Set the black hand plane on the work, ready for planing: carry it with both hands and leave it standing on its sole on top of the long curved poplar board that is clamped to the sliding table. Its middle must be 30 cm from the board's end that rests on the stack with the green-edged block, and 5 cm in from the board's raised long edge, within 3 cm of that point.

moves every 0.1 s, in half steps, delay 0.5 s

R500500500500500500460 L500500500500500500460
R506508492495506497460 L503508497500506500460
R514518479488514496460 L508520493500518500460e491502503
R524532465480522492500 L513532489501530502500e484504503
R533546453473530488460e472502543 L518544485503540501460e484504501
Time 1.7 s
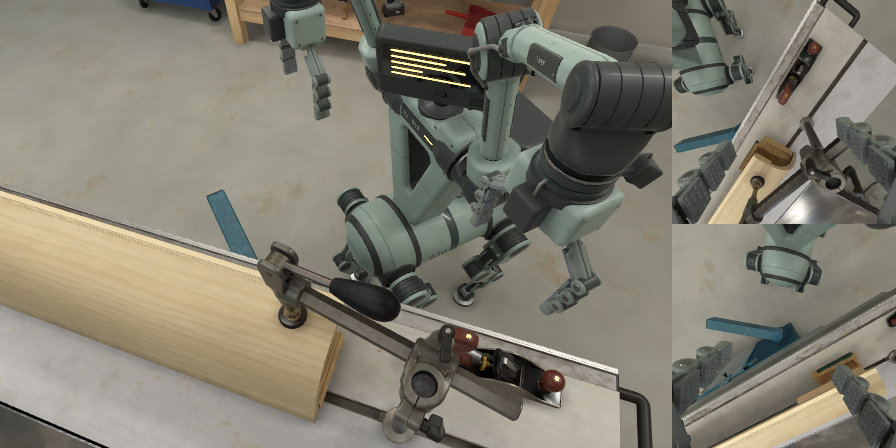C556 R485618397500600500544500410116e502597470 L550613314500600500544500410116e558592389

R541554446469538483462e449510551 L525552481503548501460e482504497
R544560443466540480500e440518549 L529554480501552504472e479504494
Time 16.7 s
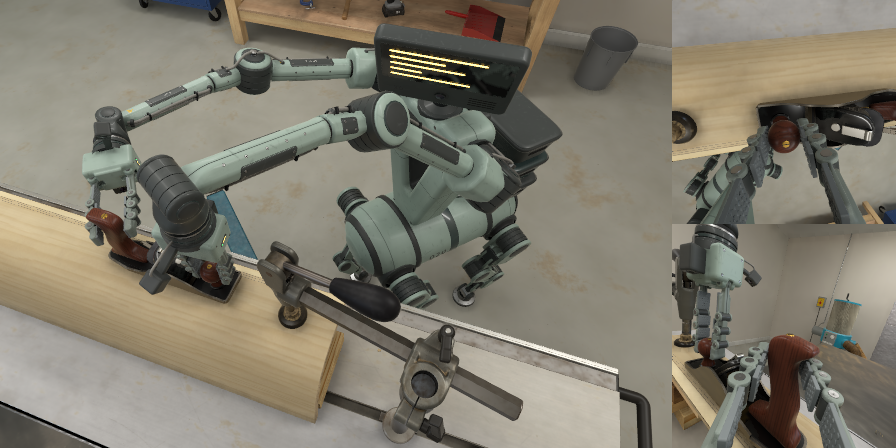C556 R408642346530498405405500470038e448659466 L447653332490599510403488521035e514619381

hold
R500496500500500500500 L500496500500500500500
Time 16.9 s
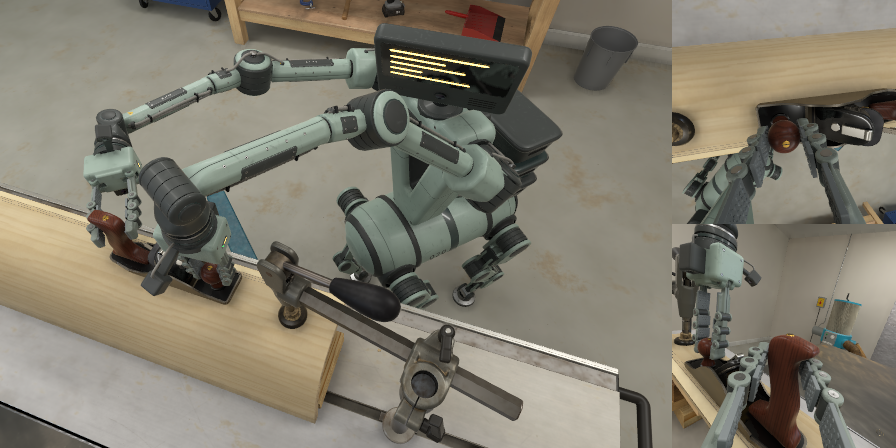C556 R408643346530497405404500470038e448659466 L447654333490599510403488521035e514619381

hold
hold
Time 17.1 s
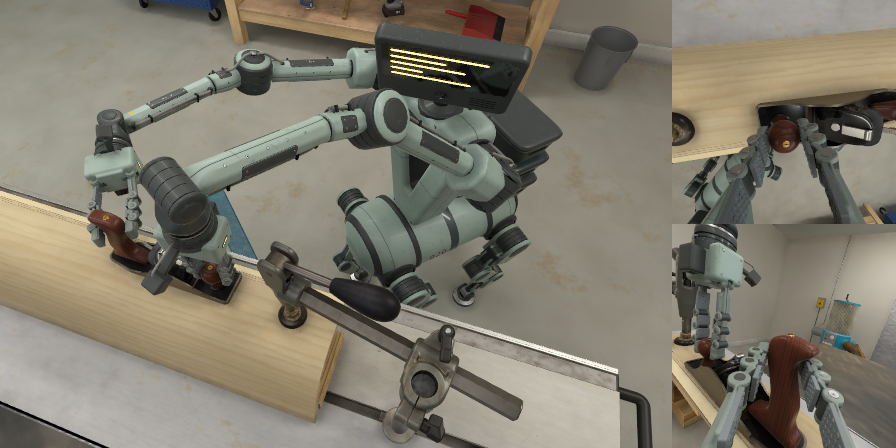C556 R408643346530497404404500470038e448659466 L447654333490599509403488521035e514619381

hold
R503498501500500500523 L503500501500500500522
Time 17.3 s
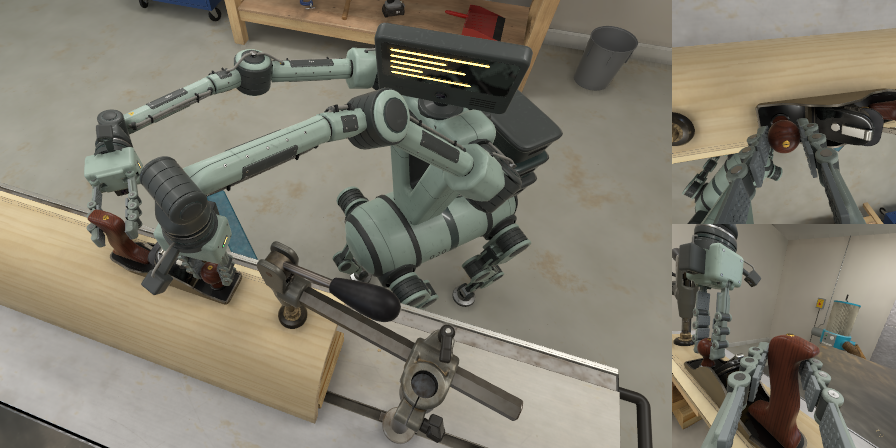C556 R408643346529497404404500471038e448660466 L447654333490599509403488521035e514619381

hold
hold
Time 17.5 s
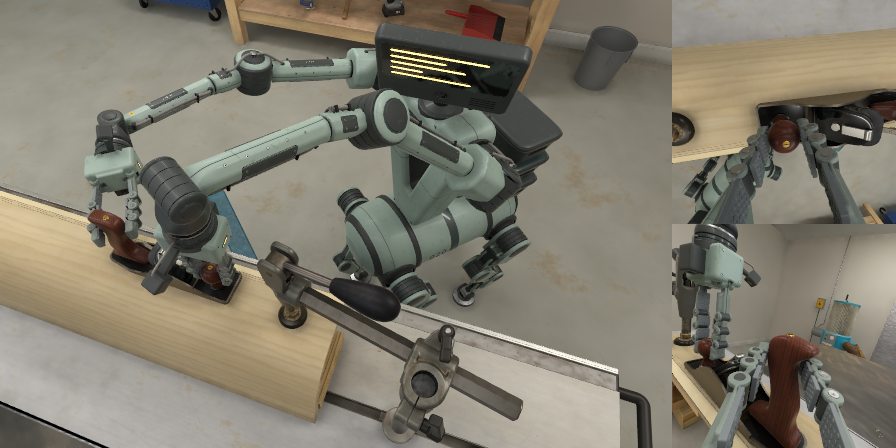C556 R408643346530497404404500470038e448660466 L447654333490599510403488521035e514619381

hold
hold
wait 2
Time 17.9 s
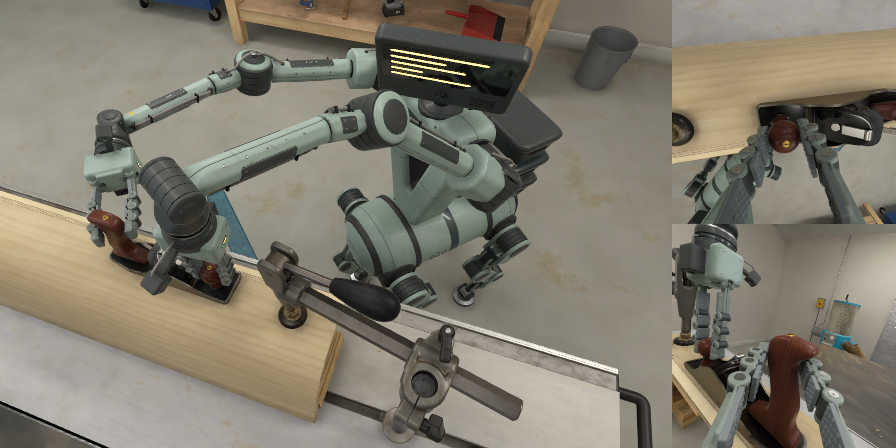C556 R408643346529497404404500471038e448659466 L447654333490599509403488521035e514619381

hold
hold
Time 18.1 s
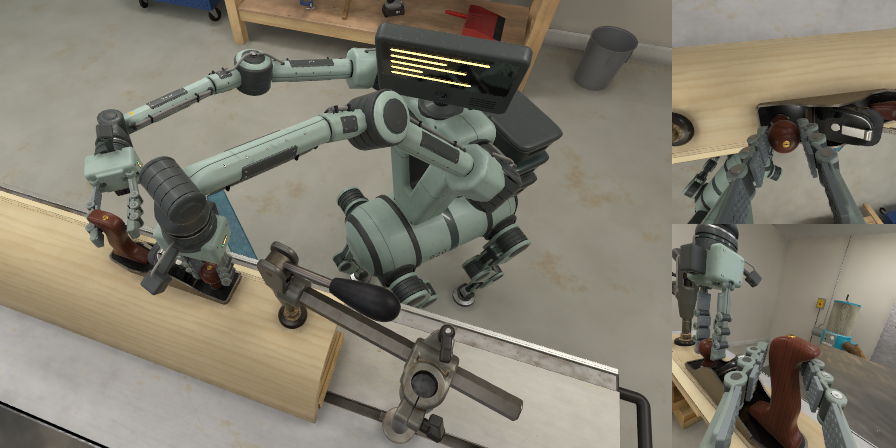C556 R409642346530497405404499470054e448659466 L447654333490599510403488521037e514619381

R498500507 L503492497
R496500520499500498500 L505482496498500501500
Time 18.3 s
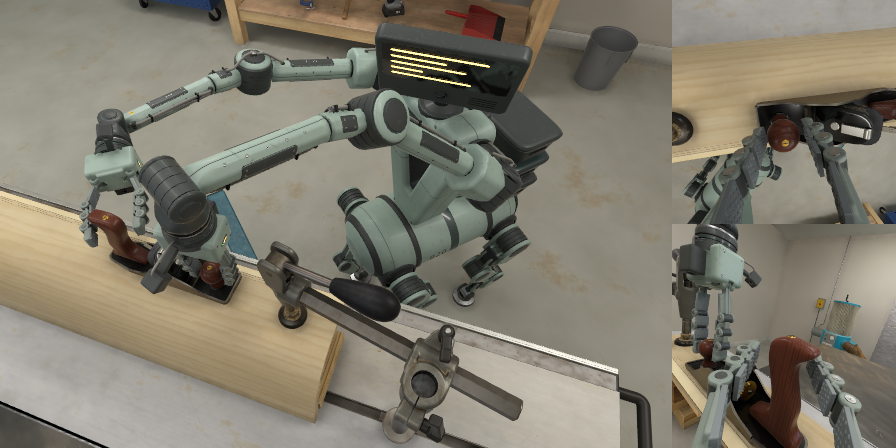C556 R408643346529497404404500471061e448659466 L447654333490599510403488521057e514619381

R490500541 L506468498492500503500
R484502558500500500514 L507452502485502505518
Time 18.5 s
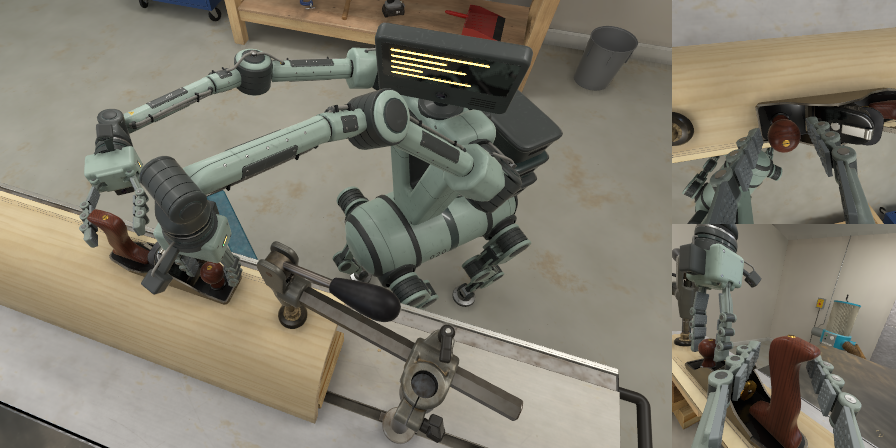C556 R408643346529497404404500471061e448659466 L447654333490599510403488521057e514619381

R480502568 L508442506481502506500
R480502568 L510440505482500508500
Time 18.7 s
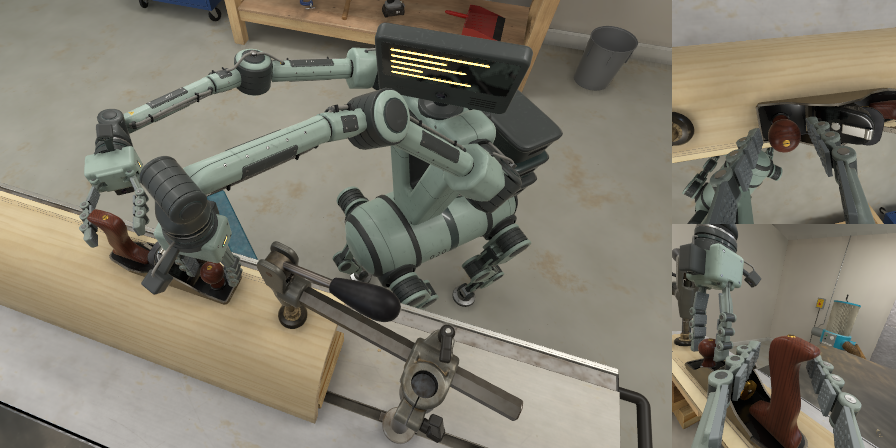C556 R408643347529497404404500471061e448659467 L447652332490599509403488521057e514619381

R481504563 L510446505487500506500
R483502556 L510452505492500503500
